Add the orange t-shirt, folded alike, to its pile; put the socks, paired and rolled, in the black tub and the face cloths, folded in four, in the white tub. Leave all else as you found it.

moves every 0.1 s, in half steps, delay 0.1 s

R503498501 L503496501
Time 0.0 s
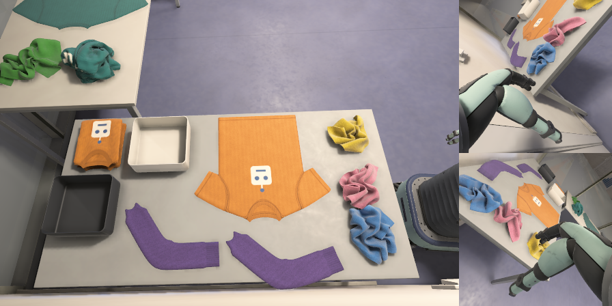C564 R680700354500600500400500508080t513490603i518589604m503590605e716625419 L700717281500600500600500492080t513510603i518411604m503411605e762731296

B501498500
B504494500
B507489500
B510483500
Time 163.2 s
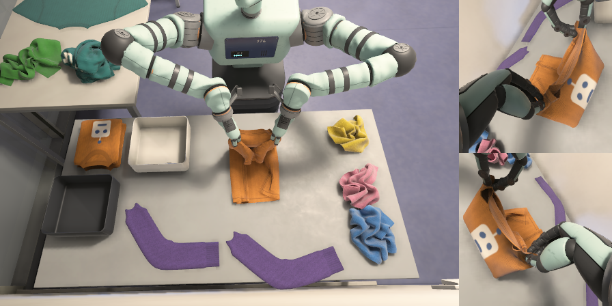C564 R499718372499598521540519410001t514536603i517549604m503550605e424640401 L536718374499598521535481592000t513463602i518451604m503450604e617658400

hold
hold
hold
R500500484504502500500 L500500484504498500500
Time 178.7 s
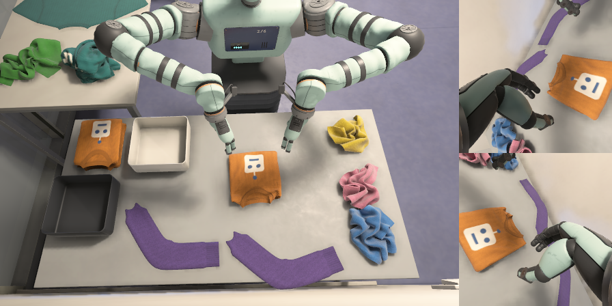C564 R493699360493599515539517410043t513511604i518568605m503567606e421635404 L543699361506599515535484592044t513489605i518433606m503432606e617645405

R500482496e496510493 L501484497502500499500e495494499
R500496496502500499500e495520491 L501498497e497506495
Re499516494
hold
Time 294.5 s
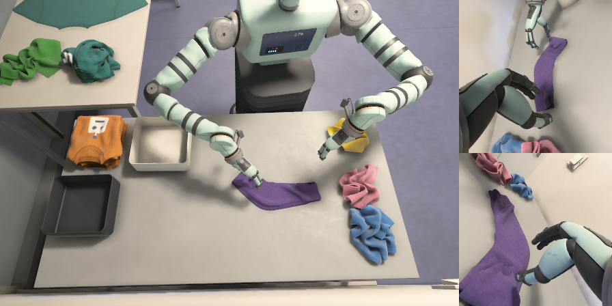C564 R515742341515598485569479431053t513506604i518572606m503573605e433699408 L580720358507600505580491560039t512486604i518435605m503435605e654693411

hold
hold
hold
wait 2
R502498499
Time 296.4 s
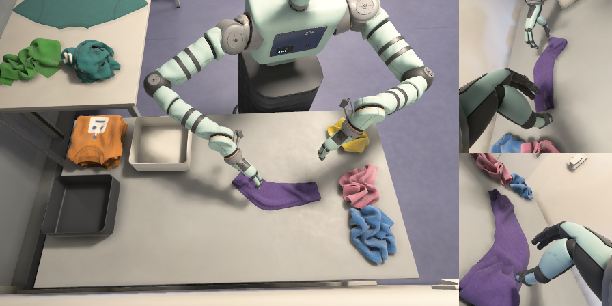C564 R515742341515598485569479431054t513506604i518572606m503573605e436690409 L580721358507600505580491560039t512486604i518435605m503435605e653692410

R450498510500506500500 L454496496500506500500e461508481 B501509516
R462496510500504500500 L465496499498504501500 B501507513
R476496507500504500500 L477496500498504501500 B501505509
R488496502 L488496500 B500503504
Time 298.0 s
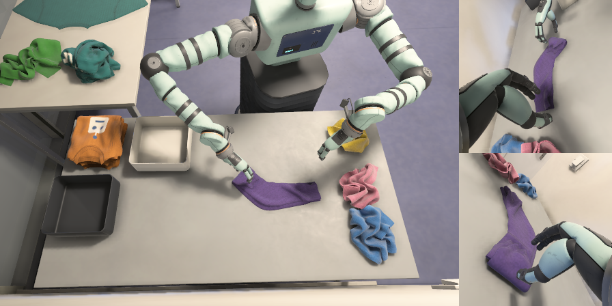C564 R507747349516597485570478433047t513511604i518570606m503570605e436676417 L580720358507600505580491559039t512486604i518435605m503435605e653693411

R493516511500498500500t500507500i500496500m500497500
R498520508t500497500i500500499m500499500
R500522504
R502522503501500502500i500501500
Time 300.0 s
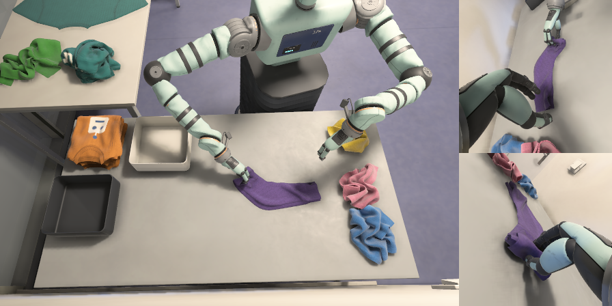C564 R507757349523595478569468435006t514534602i517551604m503553604e436688419 L580720358507600505580491559039t512486604i518435605m503435605e653693411

R504498500495500496500i500493498
Rt501507498
Rt501508498i500493498m500497500
Rt501508497m500496499
Rt500509497i499492497
R504496502501500502500
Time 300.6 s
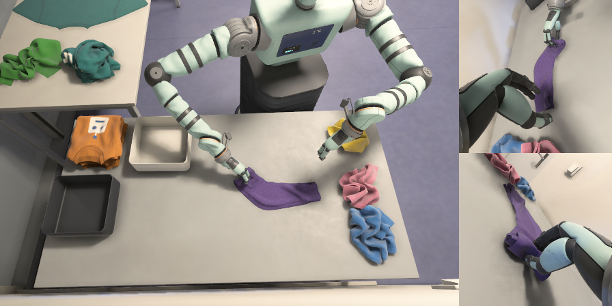C564 R508757348525594477569466436004t514534602i518551604m503551604e436689419 L580720358507600505580491559039t512486604i518435605m503435605e653693411

R505490501508500509500i499491497
R506480499517500518500m501496499
R507476496521498525500
R507474496522498527500
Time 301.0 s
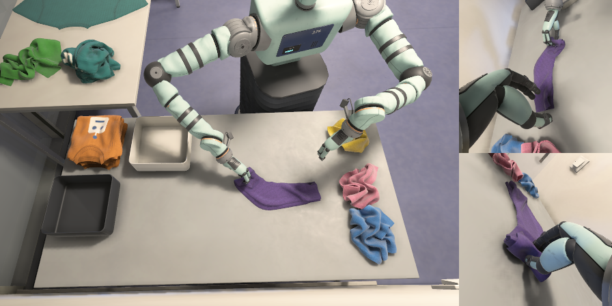C564 R508755348516597485571478434004t513534603i517550604m503551604e438683413 L579720358507600505580491560039t512486604i518435605m503435605e653693411

R510476497524500526500t501510496
R510476497524500526500
R510478494524498526500
R510480494524498526500
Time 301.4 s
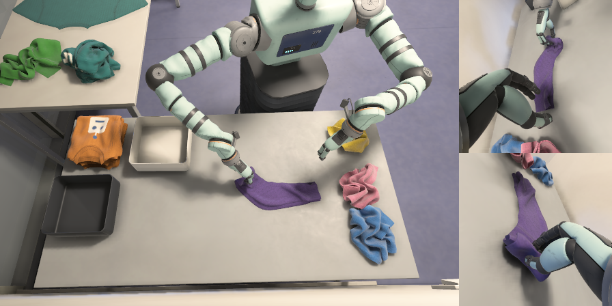C564 R509751347497600503574504432004t514533603i517550604m504550604e442681406 L580720358507600505580491559039t512486604i518435605m503435605e653693411

R512480493521496525500m500496499
R514482492519494526500i500491497
R516482491519494526500
R516482488519494526500t501511496
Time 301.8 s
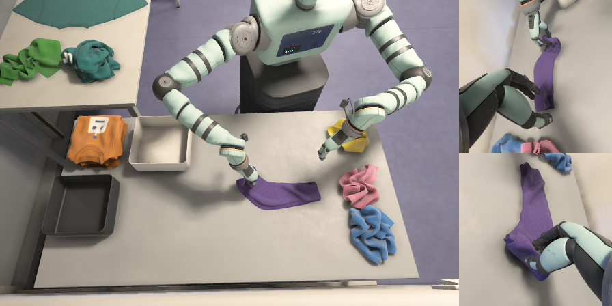C564 R511748345478596519573529438004t514533603i517550604m504549604e450683396 L580720358507600505580491559039t512486604i518435605m503435605e653693411

R516484488519494526500
R519486489519494526500
R520490486519492526500
R520492486519492526500t500512495
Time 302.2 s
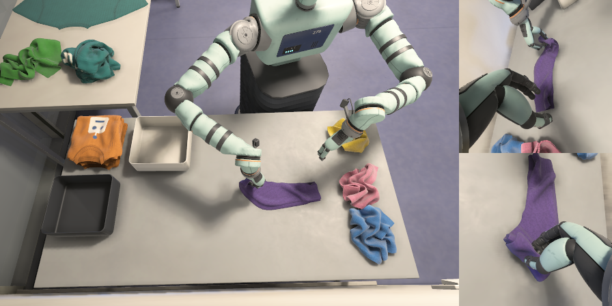C564 R514745342459586531568551447004t514532603i518549604m504549604e462684386 L580720358507600505580491559039t512486604i518435605m503435605e653693411

R521496488516492523500
R524500489512488521500
R526502490511488519500
R526506490510488517500
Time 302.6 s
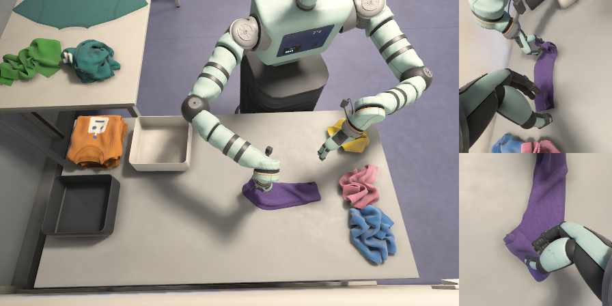C564 R519745339443573537561568460004t514532603i518549604m504549604e476685378 L580720358507600505580491559039t512486604i518435605m503435605e653693411

R522508490508488518500
R520508491510488517500
R515510494507488512500
R511510496502490508500
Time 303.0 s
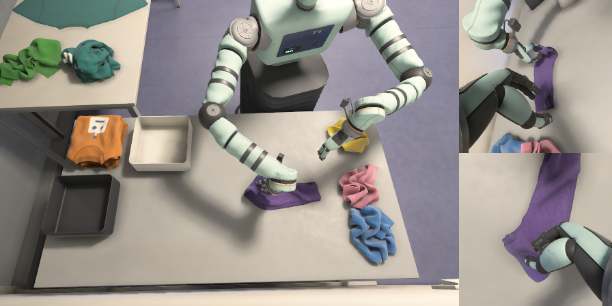C564 R523747337431562537555578471004t514532603i518549604m504549604e487687374 L580720358507600505580491559039t512486604i518435605m503435605e653693411

R508512498500492504500
R506514499501492502500
R504516500501492502500
R505516501499492503500
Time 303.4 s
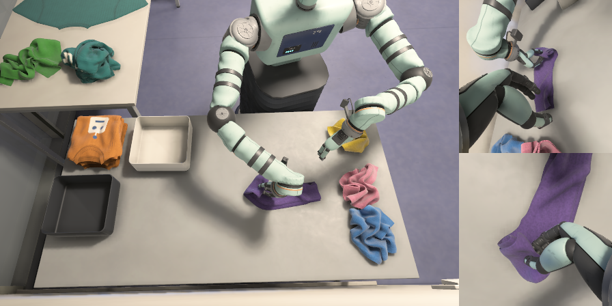C564 R524750335427560534554580475004t514532603i518549604m504549604e491689373 L580720358507600505580491559039t512486604i518435605m503435605e653693411

R501510502
hold
R500496504500500500500
R502496503
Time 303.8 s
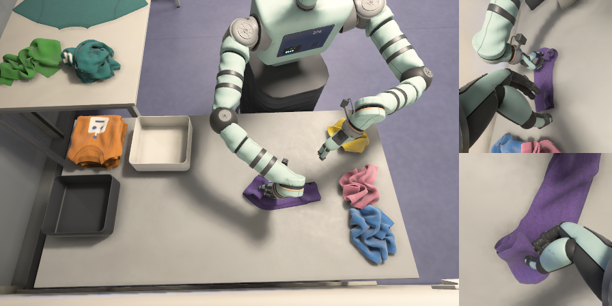C564 R524752335425559531554581477004t514532603i518549604m504549604e492690373 L580720358507600505580491559039t512486604i518435605m503435605e653693411

hold
hold
R503496501497500490500t500512496
R507496500492498477500
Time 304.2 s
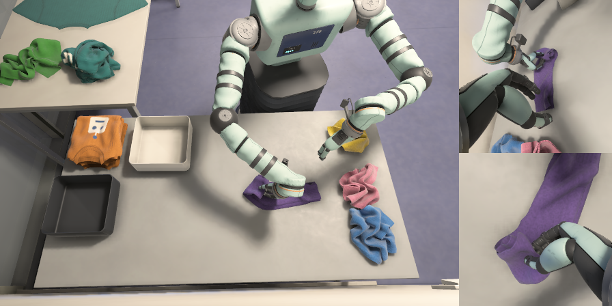C564 R525753335427561531556579476004t514532603i518549604m504549604e491691374 L580721358507600505580491559039t512486604i518435605m503435605e653693411

R507496500488498470500t500508497i500494498m500498499
R507496500488498470500t499501499i500498500m500501500
R507496500488498470500t499490501i500507501m500507501
R507498500488500470500t499494501i500503501m500503501
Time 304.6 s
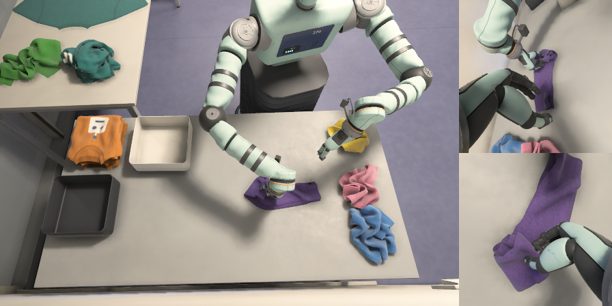C564 R527753334442578523573562471008t514530603i518551605m504551605e481692377 L580720358507600505580491559039t512486604i518435605m503435605e653693411

R506498499489500469500t499488501i500508500m500507500
R504498500488498468500t499496500i500502500m500501500
R505498501487498469500t500493500i500506500m500506500
R505498501487500469500t500499500i500501500m500502500
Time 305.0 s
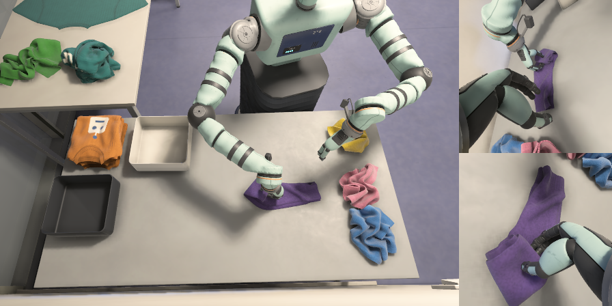C564 R529754333462592515585540466022t513522604i518557605m504556605e471695382 L580720358507600505580491559039t512486604i518435605m503435605e653693411

R505498501488500468500t500494500i500506500m500507500
R504498502488498468500t500499500i500501500m500501500
R504498502488498468500t500494500i500506500m500506500
R503498501488500470500t500494500i500506500m500506500
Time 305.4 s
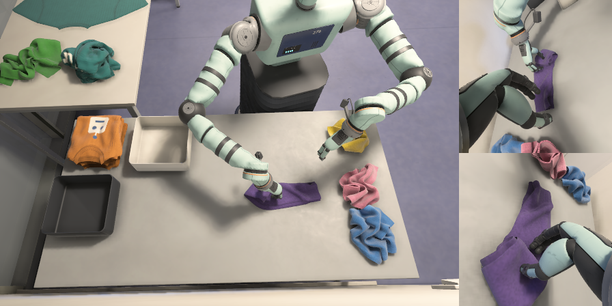C564 R531754333483598507592518465029t513518604i518560605m504560605e465698386 L580720358507600505580491559039t512486604i518435605m503435605e653693411

R503498501491500480500t500494500i500506500
Rt500496500
Rt500497500
hold
